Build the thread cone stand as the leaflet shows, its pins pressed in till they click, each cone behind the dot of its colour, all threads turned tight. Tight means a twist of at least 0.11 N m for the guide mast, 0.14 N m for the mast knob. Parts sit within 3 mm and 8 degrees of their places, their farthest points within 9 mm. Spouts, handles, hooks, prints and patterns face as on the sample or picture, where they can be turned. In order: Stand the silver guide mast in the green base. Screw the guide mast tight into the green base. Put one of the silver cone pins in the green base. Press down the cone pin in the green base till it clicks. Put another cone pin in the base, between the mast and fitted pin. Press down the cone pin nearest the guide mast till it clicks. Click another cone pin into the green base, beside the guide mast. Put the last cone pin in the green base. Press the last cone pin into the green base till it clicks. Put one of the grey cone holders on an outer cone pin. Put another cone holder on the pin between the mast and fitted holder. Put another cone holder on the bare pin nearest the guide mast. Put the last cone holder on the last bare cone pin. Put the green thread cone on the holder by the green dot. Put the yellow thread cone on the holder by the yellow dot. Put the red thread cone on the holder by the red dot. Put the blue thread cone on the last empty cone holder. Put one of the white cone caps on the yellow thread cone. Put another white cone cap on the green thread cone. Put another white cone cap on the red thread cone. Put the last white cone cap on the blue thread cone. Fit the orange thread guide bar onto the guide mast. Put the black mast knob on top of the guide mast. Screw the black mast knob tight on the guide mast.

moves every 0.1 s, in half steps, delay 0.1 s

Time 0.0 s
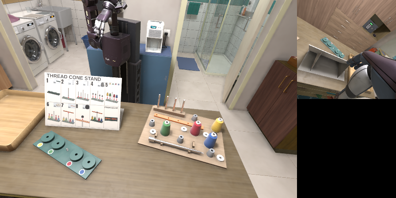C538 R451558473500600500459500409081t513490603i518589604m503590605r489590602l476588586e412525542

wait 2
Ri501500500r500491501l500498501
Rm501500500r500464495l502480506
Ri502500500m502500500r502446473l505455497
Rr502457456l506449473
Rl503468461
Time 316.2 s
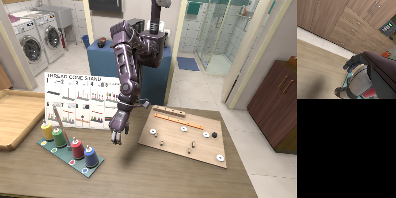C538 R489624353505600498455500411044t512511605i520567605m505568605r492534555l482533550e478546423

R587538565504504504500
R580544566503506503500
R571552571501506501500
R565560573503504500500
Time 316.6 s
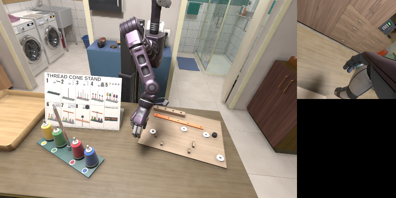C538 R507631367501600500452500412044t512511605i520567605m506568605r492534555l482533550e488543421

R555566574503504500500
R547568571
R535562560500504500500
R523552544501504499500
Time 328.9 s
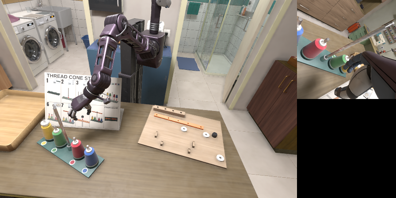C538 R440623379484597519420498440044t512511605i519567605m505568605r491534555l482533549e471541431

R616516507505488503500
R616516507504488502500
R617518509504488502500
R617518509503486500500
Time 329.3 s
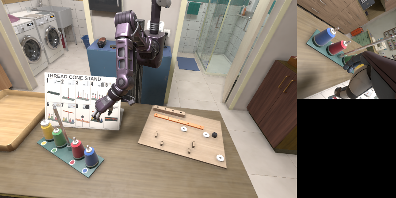C538 R464626382480596521425499434044t512511605i519567605m505568605r491534555l482533549e482537428

R614520508503486500500
R616520510501486499500
R614522511500484497500
R614524511500484497500
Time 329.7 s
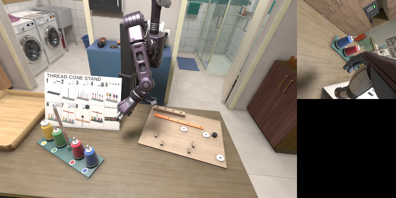C538 R487630385477595520432499427044t512511605i519567605m505568605r491534555l482533549e491537424

R615526513499484496500
R615526513498482494500
R615526513498482494500
R614528514498482491500e561502494
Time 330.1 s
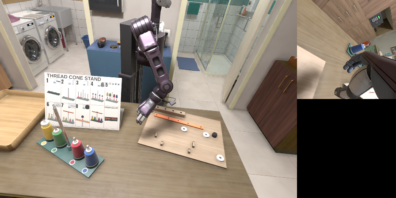C538 R511634388476596516441499419044t512511605i519567605m505568605r491534555l482533549e499541420

R614530514496480490500e567504497
R614532517497478487500e571506499
R611532517497478487500e572506503
R611532514495476486500e578506506
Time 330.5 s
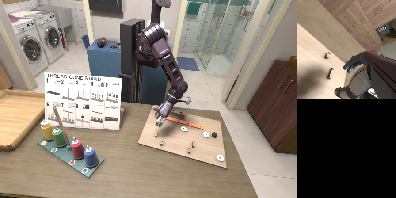C538 R534640392480597510453499412044t512511605i519567605m505568605r491534555l482533549e511546416

R610536515495474483500e576508510
R608538516496470477500e563518505
R593536514496472477500e543522500
R566530508497474479500e526516499
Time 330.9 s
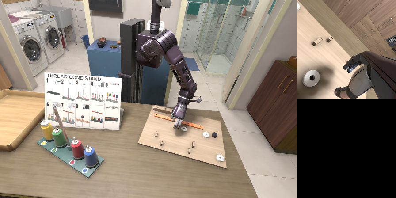C538 R556646396489599503470500404044t512511605i519567605m505568605r491534555l482533549e524552415

R538520504498482483500
R516510500
hold
hold
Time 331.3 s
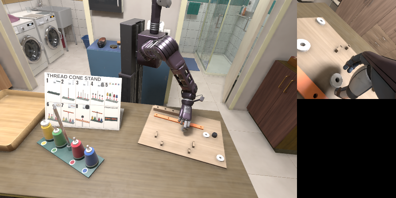C538 R566650398499600501483501401044t512511605i519567605m505568605r491534555l482533549e525557413

hold
hold
R502502496
R500502494
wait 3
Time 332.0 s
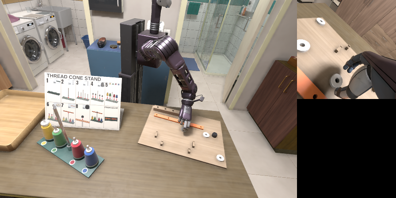C538 R566650397500600501483501401044t512511605i519567605m505568605r491534555l482533549e525557413

R503518497
R503534497499500499500
R503540497
R503534497
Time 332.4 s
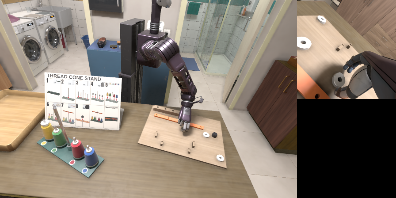C538 R566654397500600500483500401044t512511605i519567605m505568605r491534555l482533549e526559412

R501522499
hold
hold
Rt500505500i501495500m500495500l501499501
hold
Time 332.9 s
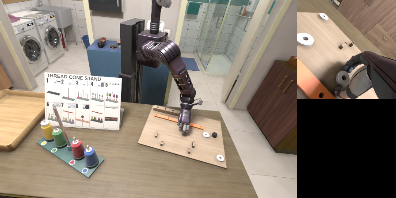C538 R566657397500600500483500401043t512512605i519567605m505568605r491534555l482533549e528561412

Ri500495500
Rt500505500i500495500m500495500
Rt500505500i500495500m500495500
Rt500505500i500495500
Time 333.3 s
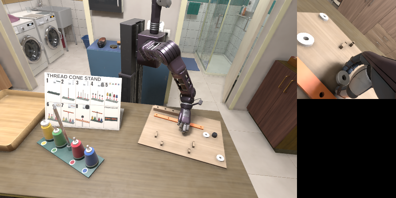C538 R566657398500600500483500401036t512514605i520561605m505563605r491534556l482533550e528561412

Rt500506500i500495500m500495500
Rt500506499i500495500m500495500
Rt500502499i500501500
Rt501508498i499497499m500499499
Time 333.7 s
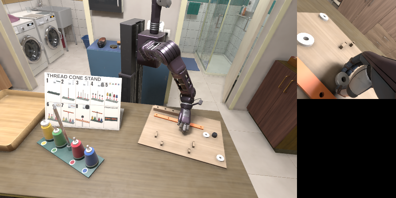C538 R566657398501600500483500401029t512515605i520556606m505557605r491534556l482533550e528561412

Rt502519496i499493498m500495498r500500498l500500498
Rt503528492i498488496m500490496
R499502496t503529491i498486496m500488495r500500497l501500498
R500482494m499487495l501500498
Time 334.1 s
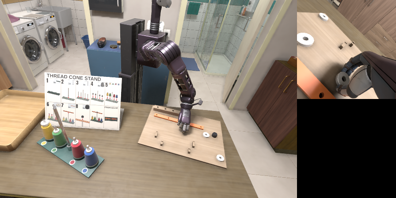C538 R566657397500600500483500401026t513518604i520556605m505557605r491533554l482533549e528561412

R502462496t502523493i498488496m499489495r500500498
R501468499t501519495i499490497m499491496r500500498l500500498
Rm500491497r500500498l500500498
R500500497r500500498
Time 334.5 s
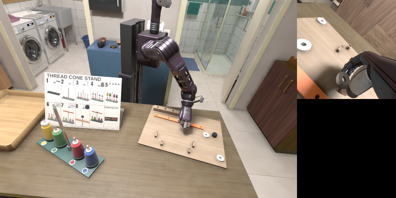C538 R566651397500600500483500401026t513518604i520556605m505557605r492533552l483533547e525557413

Rr500500498l500501498
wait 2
Rr500501498l500501499
hold
R503504497
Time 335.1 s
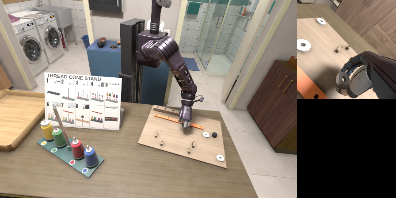C538 R566651397500600500483500401026t512518604i521556605m505557605r492534548l482534544e525557413

hold
hold
R500502497t502519495i498490497r500501499l500501499
hold
R492500497500506500500
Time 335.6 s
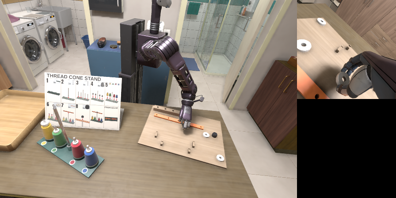C538 R566651397500600500483500401026t512518604i520556605m505557605r492535547l482535543e525557413

R476496497500518500500
R452490494500530500500r500501500
R428484491500538500500
R409480487500540500500t503520495i498489497m500490496e461458513
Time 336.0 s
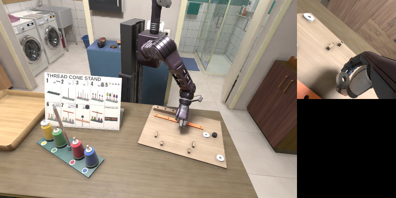C538 R559649397500600500469500405026t512518604i520556605m505557605r492535547l481535542e522556412

R395478487501540501500t503523493i498488496m500488495e460446522
R389476486501540501500t503526493i498487496m500487495e452444524
R388476485501538501500t503527492i498486496e445448525
R386478483500536500500m499487495e444448531
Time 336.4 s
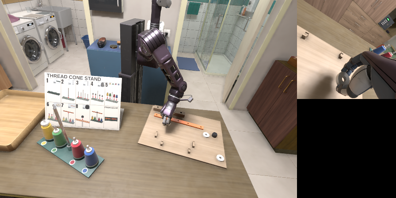C538 R538644395500600500444500417026t513518604i520556605m506557605r492536547l481535542e510550414

R386478480499534501500t503527491i498486495e441450533
R386478480500534503500e445450538
R387480478501532501500e453448544
R387480478501530501500
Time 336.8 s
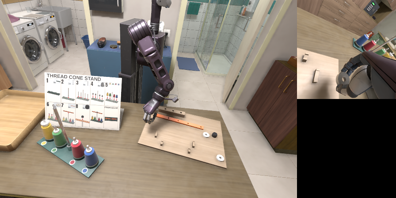C538 R515639393500600500426500433025t513518604i520555605m505556605r492536547l481535542e496544418

R388480476501528501500
R387478475500526503500
R387480472500524503500
R387480472500524500500
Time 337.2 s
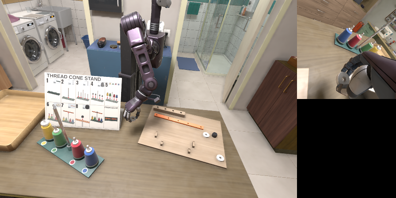C538 R491634389499600500415499448025t513518604i520555605m505556605r492536547l481535542e488538425

R388480471500522500500
R387480469501520501500
R389482468500516503500t502524493i498488496m500489495
R389482465500514503500t503527492i498487496m500487495
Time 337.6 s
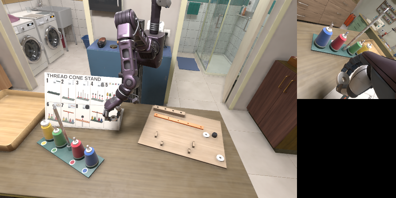C538 R468630384500600500408500461025t513518605i520555605m505556605r492536547l481535542e480536429

R389482465500514503500e481480530
R387482463501512501500t503527491e477484528
R388482461499508501500
R386482456499506501500
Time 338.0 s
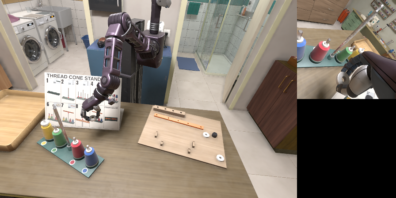C538 R445626378499600501405500469026t513518605i520555605m506557605r492536547l481535542e474540430

R385486455
R385488452500500503500
R387492451500496503500
R402500453500492503500
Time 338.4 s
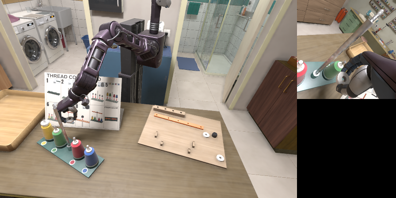C538 R423622371500600500405500470025t513518605i520556605m506557605r492536547l481535542e463549430

R423510461501490504500
R451514472501492504500
R473510481
Rt502523493i498488496m499489495
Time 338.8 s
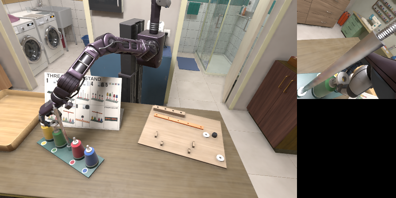C538 R411623365498600501407499464025t513518605i520556605m506557605r492536547l481535542e457562428

Rt501519495i499490497m499491496
hold
hold
R491510490499500501500t502519495
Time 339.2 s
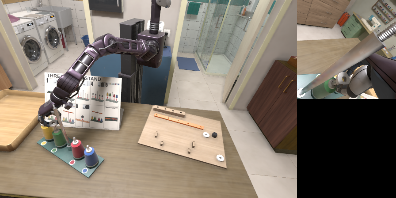C538 R410623365498600500407498464026t512518605i521555605m505557605r492536547l481535542e457563428

R492514491497500500500
R492516491
R491516492
R489518491
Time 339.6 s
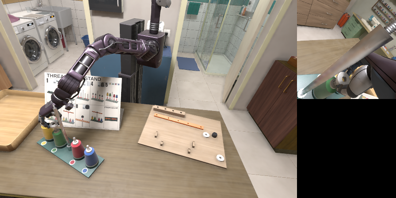C538 R411625365498600499407497464026t512518604i521555605m505557605r492536547l481535542e457563428

R491518492
hold
hold
R491504492t502523493i498488496m500489496
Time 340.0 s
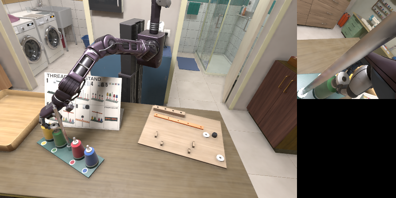C538 R411626365498600498407497464026t512518604i521555605m505557605r492536547l481535542e457564428

hold
hold
hold
hold
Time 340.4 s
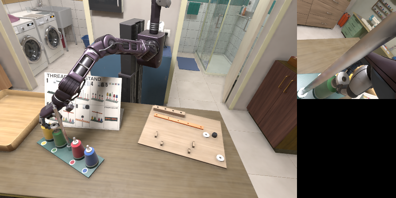C538 R411626365498600499407498464026t512518604i521555605m506557605r492536547l481535542e457563428

hold
R489514491t502519496i498490497m499491497
R489524491
R491532490t502521495m499490497
R491536490t503524493i498488496m500489496
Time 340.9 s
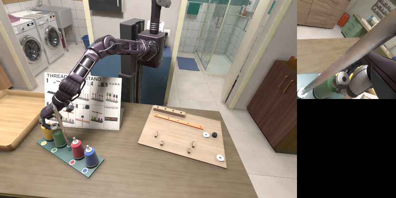C538 R411628365498600498407497464026t513517605i521555605m505556605r492536547l481535542e457564427

R489536491t503526492i497487496m500488496
R489534491t503527491i497486495m500488495
R491526490
hold
